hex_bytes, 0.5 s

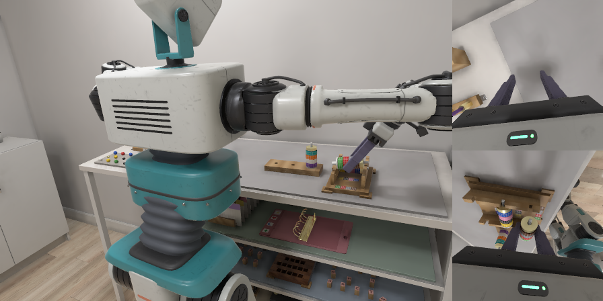R 344 387 876, -50 83 26, -46 0 -89, 37. L -87 378 1289, 18 97 19, 75 0 -66, 68. Base. Camera 476, -3 33 94, 100 9 0

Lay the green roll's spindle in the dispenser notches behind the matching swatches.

8417F98A58097D17FCBFB800800800800800800770800800800
